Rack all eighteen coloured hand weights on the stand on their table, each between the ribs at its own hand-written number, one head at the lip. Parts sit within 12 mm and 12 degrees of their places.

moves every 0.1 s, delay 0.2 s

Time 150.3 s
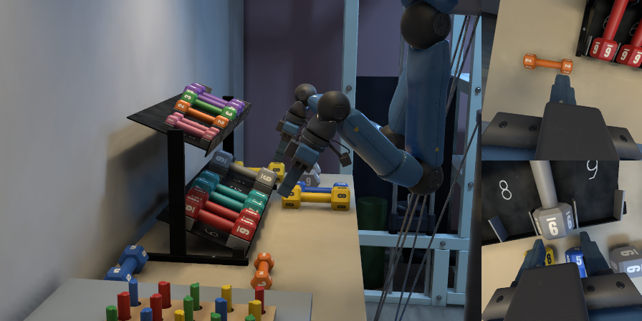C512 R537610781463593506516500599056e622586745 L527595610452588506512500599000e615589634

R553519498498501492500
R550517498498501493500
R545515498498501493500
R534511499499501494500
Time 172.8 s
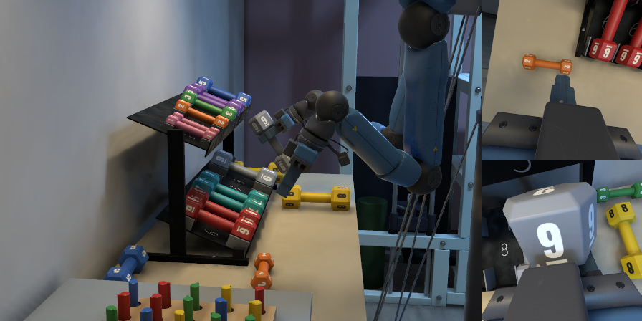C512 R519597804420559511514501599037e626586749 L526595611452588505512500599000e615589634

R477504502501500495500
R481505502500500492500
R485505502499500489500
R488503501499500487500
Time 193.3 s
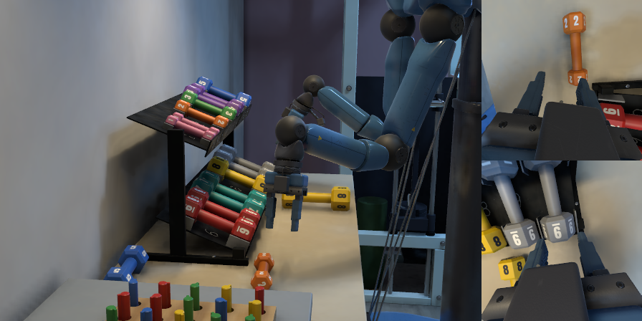C512 R538600807451587508515500599049e634589789 L526618611492597476406500533051e599580662

R528494539 L485507492502489500500
R526495536501501499500 L491504495502492500500
R521496528 L496502498
R514497519 L499500500500499501500
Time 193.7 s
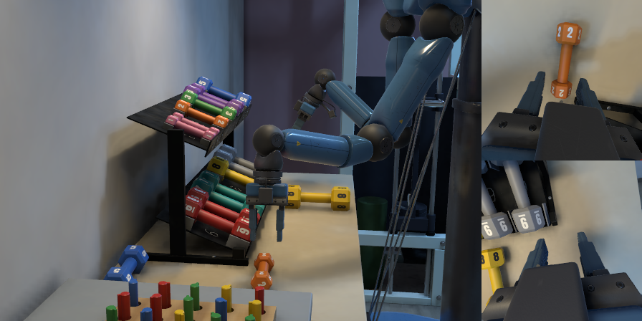C512 R551596825452588508516500599049e636589787 L517622607498598480401501512051e588572656

R507499510
hold
hold
hold
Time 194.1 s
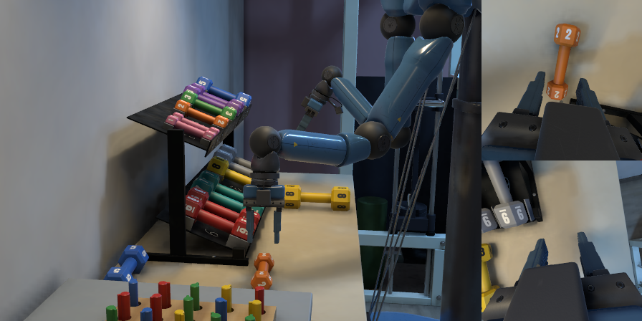C512 R557595834453588509517499599049e635589787 L516623606498598480400500508051e587571655

hold
hold
L500507499
L500516497
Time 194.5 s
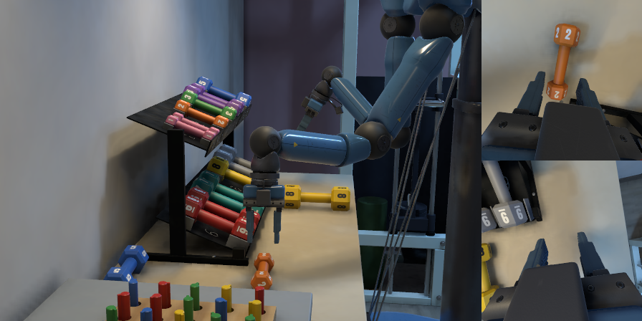C512 R557595834453588509517499599049e635589787 L516623606498598480400500508051e587571655

L499525495
L499531494
L500531494
L500527495499501500500
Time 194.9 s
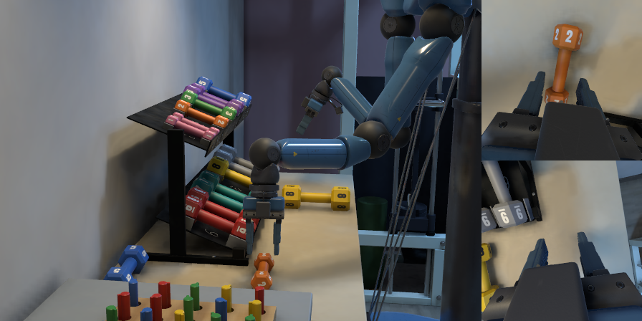C512 R557595834453588509517499599049e635589787 L516632604498598481400500508051e587571655

L500520496
L499514497500500500500
L499507498
hold
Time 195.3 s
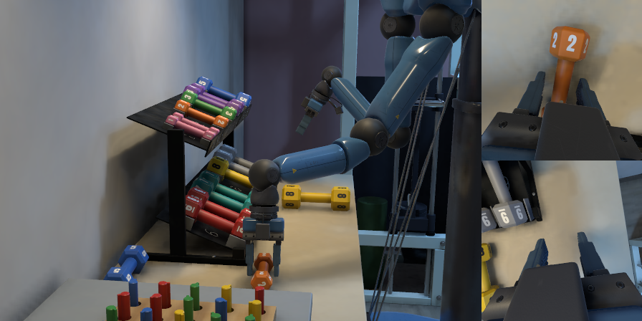C512 R557595834453588509517499599049e635589787 L515643602499598480400500509051e585568653

hold
L501499500500500500460
L501499500500500500460
L500500500500500500460
L500500500500500500460
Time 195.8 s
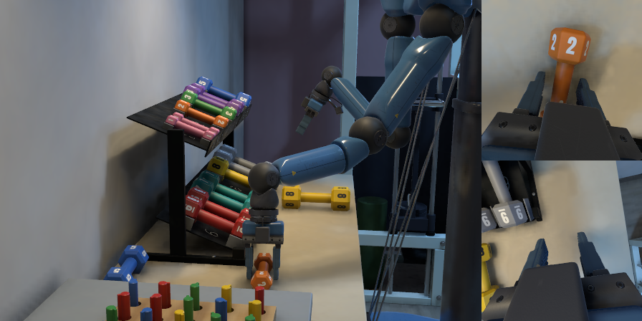C512 R557595834453588509517499599049e635589787 L515644602499598480400500509051e584567652

L500499500500500500469
hold
hold
hold
hold
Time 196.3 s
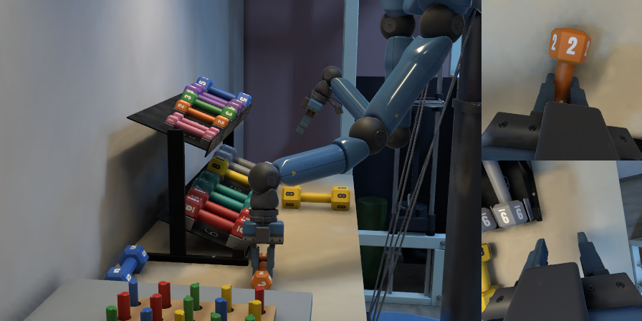C512 R557595834453588509517499599049e635589787 L515644602499598480400500509023e584568652

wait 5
L500491501
L500483501
L498471500
L499460501499502500500
L499450505497506501500
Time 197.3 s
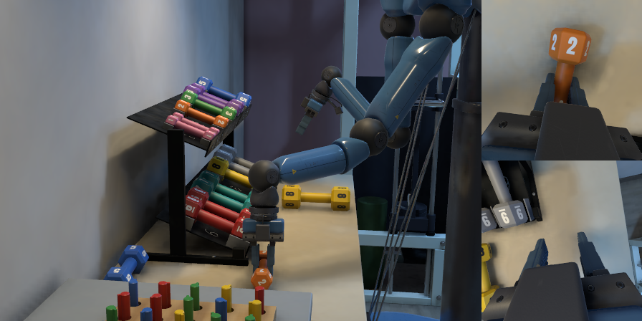C512 R557595834453588509517499599049e635589787 L515641602499598480400501509023e585568653

L498446509496509501500
L497446512494513501500
L495447514493515502500
L495450516493516502500
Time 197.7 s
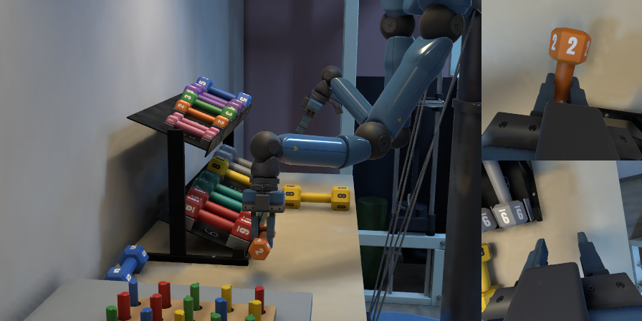C512 R557595834453588509517499599049e635589787 L515623604496597477401500517023e587571655

L494452517493517502500
L494454519493517503500
L493455519493517504500
L491457520494517504500
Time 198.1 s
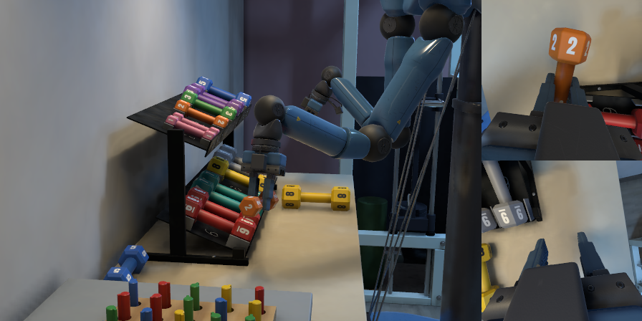C512 R557595834453588509517499599049e635589787 L513602611487594470408500540023e589574660

L490458522494517504500
L489459524495517504500
L487461525496517505500
L486463527496518505500
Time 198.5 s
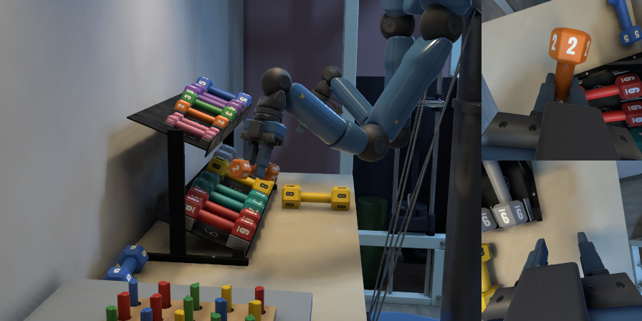C512 R557595834453588509517499599049e635589787 L509584620473590466422500563023e588574663

L485465529496518504500
L483468531497518503500
L481471533498518503500
L479474535499518503500
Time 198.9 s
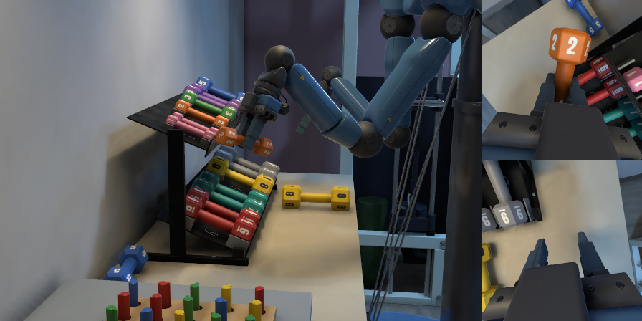C512 R557595834453588509517499599049e635589787 L502569631459586470442501581023e584572666

L478476537500518503500
L478479538500518502500
L477483540500518501500
L476485541500518500500
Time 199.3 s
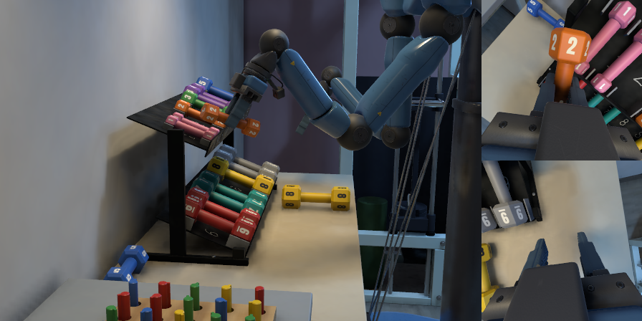C512 R557595834453588509517499599049e635589787 L493559646449584482467500594023e577567669

L475487542500518500500
L475489541500517500500
L477491539500516500500
L482492530500512500500
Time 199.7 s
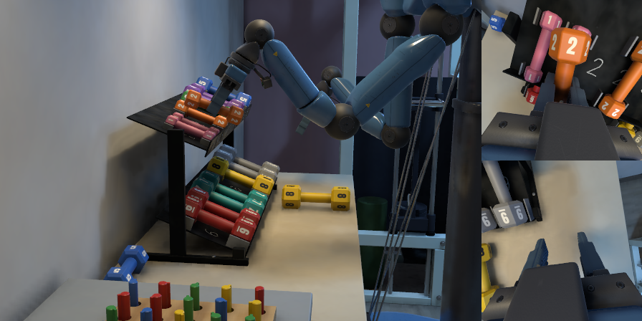C512 R557595834453588509517499599049e635589787 L481553664446584497494500600023e569560673

L489494520500508500500
L496495510501504500500
hold
L501496499500500501500
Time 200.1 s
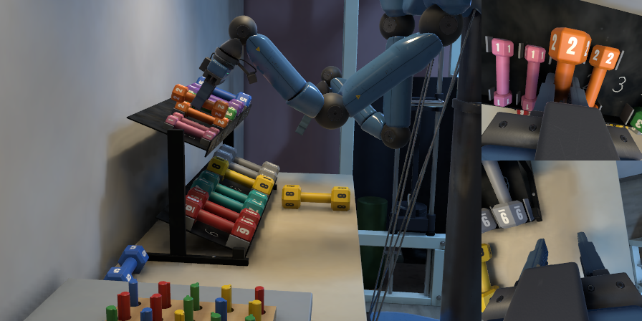C512 R557595834453588509517499599049e635589787 L473552678448585507514501599023e564554677

hold
L502498500
L501502501
L499507500
